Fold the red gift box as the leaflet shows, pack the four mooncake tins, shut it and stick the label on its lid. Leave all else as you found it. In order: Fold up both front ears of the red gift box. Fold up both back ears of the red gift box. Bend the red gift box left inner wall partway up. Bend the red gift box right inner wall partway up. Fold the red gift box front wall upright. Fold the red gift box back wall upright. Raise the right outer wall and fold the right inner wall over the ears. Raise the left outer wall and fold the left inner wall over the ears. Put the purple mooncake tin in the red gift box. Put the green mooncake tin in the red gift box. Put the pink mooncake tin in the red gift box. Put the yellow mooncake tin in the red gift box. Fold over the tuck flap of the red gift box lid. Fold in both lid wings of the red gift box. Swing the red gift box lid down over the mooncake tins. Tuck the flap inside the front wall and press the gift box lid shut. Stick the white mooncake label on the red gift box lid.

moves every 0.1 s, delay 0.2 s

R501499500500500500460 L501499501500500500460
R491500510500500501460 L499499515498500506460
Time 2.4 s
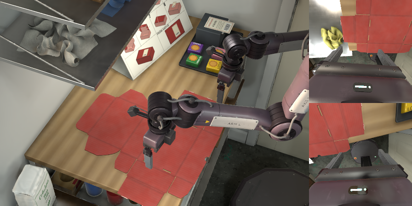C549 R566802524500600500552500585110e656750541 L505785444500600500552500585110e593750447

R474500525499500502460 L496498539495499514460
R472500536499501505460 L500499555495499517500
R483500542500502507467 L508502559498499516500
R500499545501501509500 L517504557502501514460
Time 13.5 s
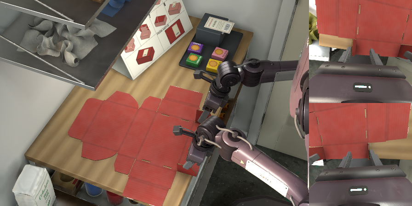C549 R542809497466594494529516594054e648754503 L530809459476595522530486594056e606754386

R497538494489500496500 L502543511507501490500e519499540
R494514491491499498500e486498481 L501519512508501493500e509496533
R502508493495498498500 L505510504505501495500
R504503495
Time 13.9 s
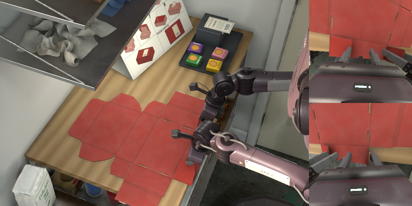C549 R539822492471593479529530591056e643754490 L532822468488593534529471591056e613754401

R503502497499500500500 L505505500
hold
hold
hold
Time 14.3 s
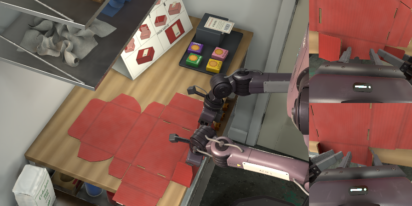C549 R540824490472593476529532590055e642754489 L533824468491593536529467590056e613754404

R501499500
hold
hold
hold
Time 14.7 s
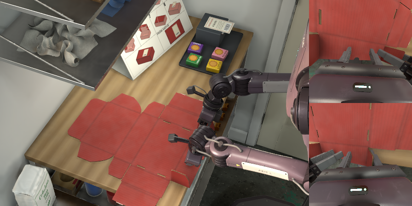C549 R540824491472593476529532590055e642754489 L533824469491593537529467590056e613754404

hold
hold
L484497499495505500514
L467495498491509499534
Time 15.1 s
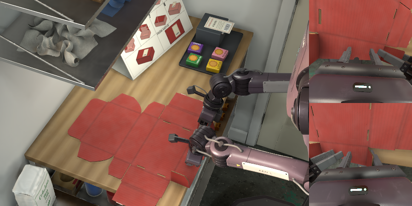C549 R540824491472593476529532590055e642754489 L533824468491593537529467590056e613754404

L461495494489509499500
R500500500 L465499486487508500500
R505495500502505501500 L472502476486505501500
R511490499504509502500 L479505469487502501500
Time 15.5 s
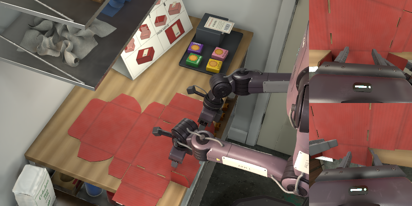C549 R540824491472593476529532590055e642754489 L519823467496597524539479590079e600757407

R512488499504509502500 L485507470488500501500
R509487500504507502500 L488508476490500500500
R505487503505505502500 L492510486495500500500
R502487502506502502500 L497511496
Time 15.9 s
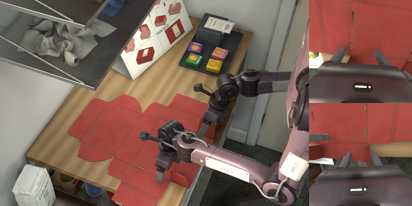C549 R544819491467593485539528588055e651753496 L510826453496600503542499591090e585757400

R497492493506500499500
R493499483505500496500 L501504501500500500500
R491505480501500497500
R491508480495499500500
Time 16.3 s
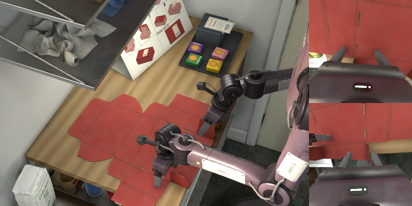C549 R543816488468595494541520589056e648754508 L509828452495600502542500591090e583757400

R492512481491499502500
R494514485491499501500
R496514491493499499500
R498512497495499499500 L502504502
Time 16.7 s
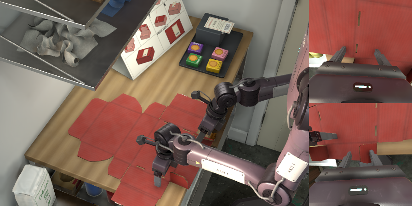C549 R539820480468593484540529587056e646755497 L509828452496600502542500591090e583757400

R501507506497497499500 L504504507500498501500
R503502515499496500500 L508504512500496501500
R505501521500495500500 L511504516500495500500
R505501522500495500500 L512504518500495500500
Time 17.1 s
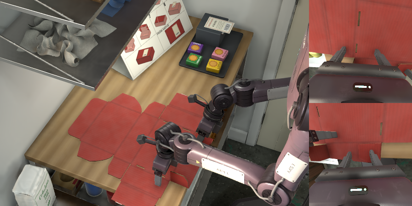C549 R539823482470593478537532587055e644754492 L509828454495600502539500592090e583757400

R504501521500496500500 L511504518500496500500
R503500518500496500500 L510504514500496500500
R502500511 L507504509
hold
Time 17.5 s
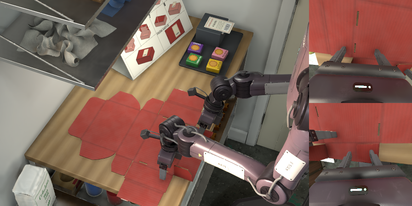C549 R540824490471593476531533589055e642754489 L512828460495600502533500594090e583757402

L504504502
hold
R501498501501500501500
R502484504506503503500
R505469508511506506500
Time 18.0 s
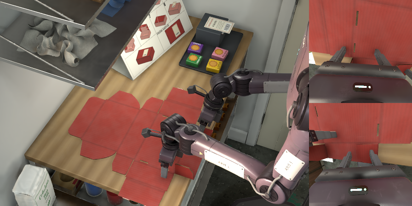C549 R540824491471593476531532590055e643754489 L513828461495600502532500595090e583757402

R510460517513506506500
R512460525513504505500
R507475518508501503500e509495543
R503492506502500501500e500498526
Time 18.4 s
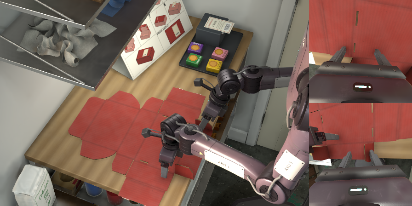C549 R543810497463593494535520591055e654752510 L513828461495600502532500595090e583757402

Re496499519
R499499500e495500516 L503503500500500500466
R489497515502500500500 L500495499
R477494533505500499500 L497484497501500501500
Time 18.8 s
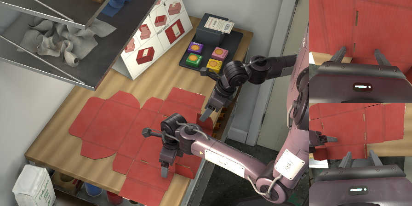C549 R544806500462592498535516592055e653751520 L513828461495600502532500595090e583757402

R467496541505500498500 L482477495503501504500
R461501540504500497500 L466479492505502507500
R458506537503500496500 L454482491506501508500
R456510535502500496500 L449486492506501507500
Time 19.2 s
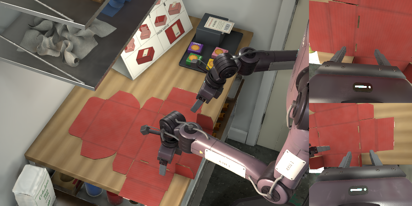C549 R533804514464593504536510593055e640756515 L507821460491599504533499594075e583757402

R455516530500500495500 L448492495505502505500
R456521525498499493500 L450498497
R461525519497499491500 L457506500500501498500
R469528514496500490500 L465513502499500495500
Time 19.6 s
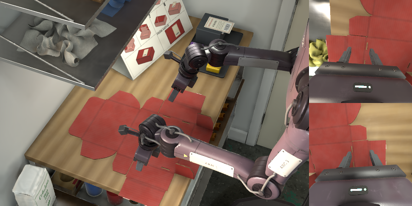C549 R512811528471596505536506593055e614756516 L485817457483598513536494593056e571754407

R482528507496500490500 L480518502498500494500
R495525501497500491500 L493521500497501493500
R502520498498499493500 L501518500497501493500
R503514499498499495500 L503512500498500495500
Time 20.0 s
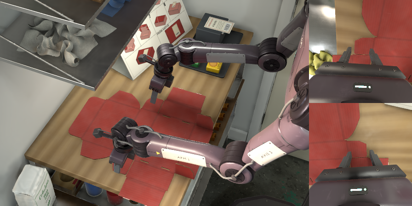C549 R500823533486599499536506593055e594749519 L471824458491599510536493593056e555747414

R501507497499500497500 L504506502
R500502494 L504502505
R499503491 L505502507
R498502490 L506502509
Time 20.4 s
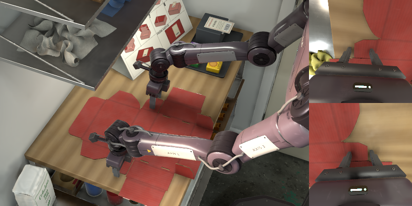C549 R500828533493600497536505593056e589746519 L471828458497600508536494593057e550743416

R498498490499500502500 L505498508501500501500
R499493493500500504500 L504493506502500502500
R499487492500500506500 L504486507503500504500
R499482489501500507500 L506482509504500505500
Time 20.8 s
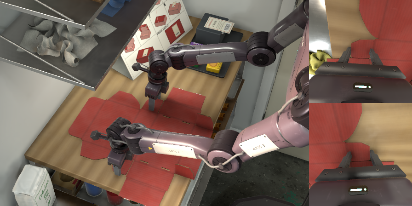C549 R500828531493600498537505593057e590747519 L472828460496600506535496593057e552745416

R497480486501499508500 L508481512505500506500
R495480483500499509500 L509481516506501507500
R493483478499500509500 L511483521507501506500
R491487473498500509500 L512487525507500505500
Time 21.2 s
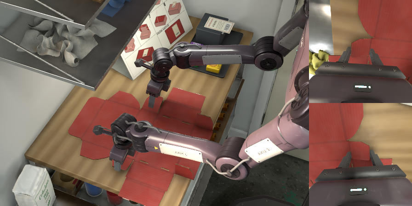C549 R499820529484599502536504593057e597750517 L473820461486599510535495593058e559749413

R490495469495500507500 L514496529508500502500
R489504467492500506500 L514505531510500499500
R489516467489499504500 L514516531511500495500
R490527469487499503500 L513527529511501492500
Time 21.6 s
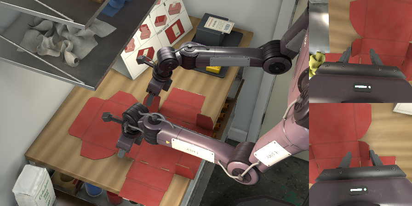C549 R496811521472596502537509593057e599751514 L476811470478596517536491593057e564751414

R492537475486499500500e492498490 L511537523511501490500
R495544484486499498500e490497495 L508544515510501489500e495496511
R497541495488500497500 L503543506507500490500e489495504
R495512491492499500500 L501511510506501495500e487492505
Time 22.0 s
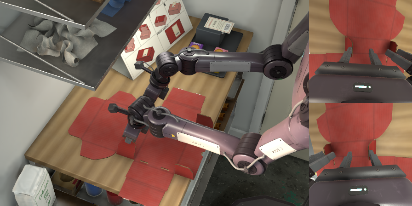C549 R493817509469594488535523591055e595750510 L482817481486594530535476591056e564750421

R505504493496499500500 L508503502503501497500
L510500500
hold
hold
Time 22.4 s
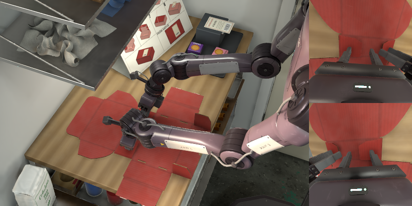C549 R490823507470593478534531589056e593749509 L481823484493593536534468588056e561748422

hold
R504485509505502503500 L497485492498499506500
R509469519511503506500 L494467482495498512500
R516458526513503506500 L494457472494498514500
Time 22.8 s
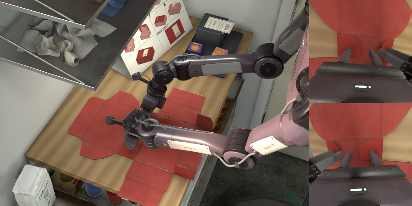C549 R491823507470593479534531589055e596750509 L482823484492593536534468589056e563749421

R520457531513503505540 L494457464494498513540
R531471532511502502540 L502471455494499509540
R543487530508501500540 L512488448494499505540
R552498527506500498540 L520500444495500502540
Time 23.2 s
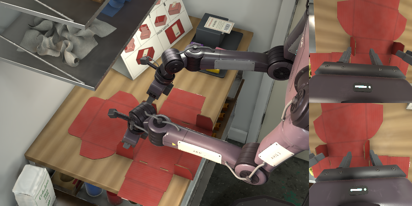C549 R498806519462592498536517592055e611755514 L479806471473592527536483592056e573755409

R556504525504499497540 L524505444496500500540
R553511522502499495536 L523512449495500497540
R545519519500500492500 L519519456494501495540
R529528514498500489500 L510528470494501491540
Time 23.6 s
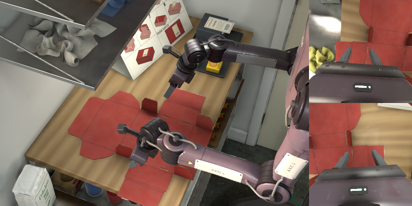C549 R520806531465593505536508593085e630757513 L488806447471593521536491593056e587757400

R514535509496499487500 L503535483494501487527
R505536507495499487500 L499535492494501487500
R502532504495499488500 L499531496495500488500
R503522501497500491500 L501522498496500491500
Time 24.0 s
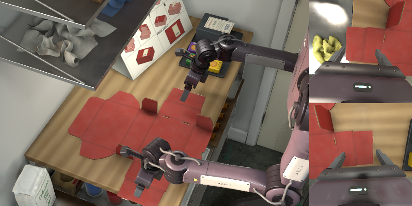C549 R531819536481598501536506593100e625757512 L491819435486598513537493593096e581757401

R503513500498500494500 L503513500498500495500
R501506496 L504506502
R499502493 L504502506
R498503490 L504500509
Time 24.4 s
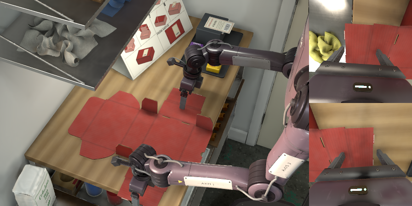C549 R531827537493600496537506593100e619757513 L491828435497600508536494593100e576756402

R497502490 L503499509
R497497491499500502500 L502495505501500501500
R497491490499500504500 L503489505502501503500
R497485490500500506500 L505485508503501505500
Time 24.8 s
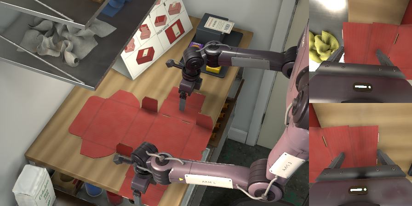C549 R531828536494600498537504593101e619757514 L492828437497600507536495593101e576756402

R497483488501499508500 L506483510504501506500
R495482485501499509500 L507482514504500506500
R494481482500500509500 L508482517505500506500
R492482477497500509500 L509484521507500505500
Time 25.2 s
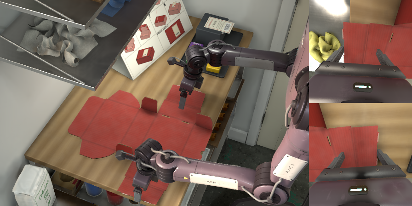C549 R530821534486599502537503593102e625757513 L492821438489599509536496593102e582757400

R490484474494500508500 L510486523509500502500
R489488474489500504500 L509489522511501495500
R492490482485500499500 L506490518510501489500
R496501485488499499500 L507501514507501491500
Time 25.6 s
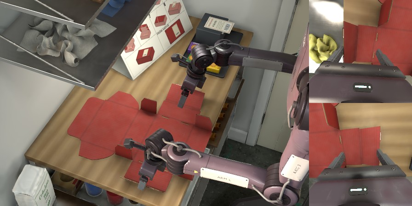C549 R527814526476597499536510593100e626757506 L496814446484597517537490593100e587757406

R498511490 L505511509504500496500
R501515496499500500500 L504515504502500499500
R501515498 L502515501500500501500
R500514499503500499500 L501515500497500502500
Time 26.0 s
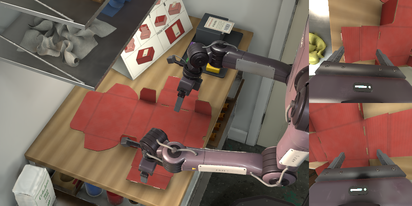C549 R525816521478596486536522591100e621757500 L497816451494596526535477591100e586756413

R499514499506500498500 L501514500494500503500
R500514499508500497500 L501513501492500503500
R501512499508500497500 L502513501492500503500
R501511499507500498500 L502511501494500503500
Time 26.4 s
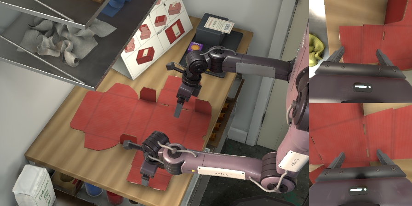C549 R524823520480598491536516592100e622757508 L498823452491598520536484592100e584757405

R501509498505500499500 L502509502496500502500
R500506496 L502506504498500501500
R499504494 L503504506
R499499493 L503499506
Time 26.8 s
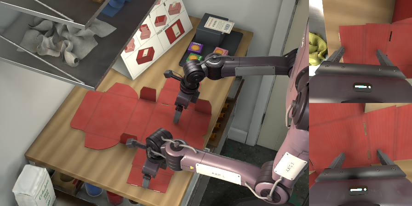C549 R524827520483599501537505593100e622757514 L498827452487599511536494593100e581757401

R499494493 L503494505
R500487496 L502487503
R500482496 L503482503
R500479494 L504479505
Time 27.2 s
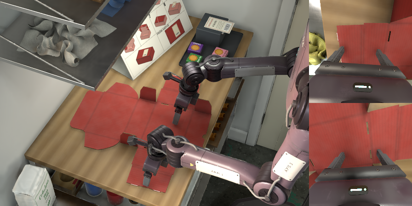C549 R524826518484599501537505593100e622757513 L498826454488599510536495593100e581757401

R498479492 L505478508
R497482491 L504481509
R496485491 L504486509
R497489493 L503490507
